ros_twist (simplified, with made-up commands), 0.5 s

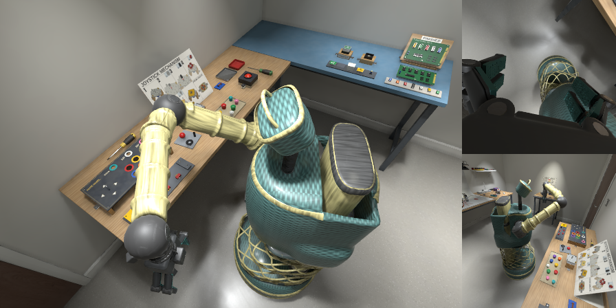R 353 372 283, 0 0 -100, 0 -100 0, 112. Base. Camera 137 495 980, 14 -60 -79, -98 -17 -5

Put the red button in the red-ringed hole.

twist: {linear: {x: -0.001, y: 0.001, z: 0.000}, angular: {x: 0.00, y: 0.00, z: 0.00}}
gripper: {position: 0.112}
cmd_vel: {linear: {x: 0.000, y: 0.000}, angular: {z: -0.349}}
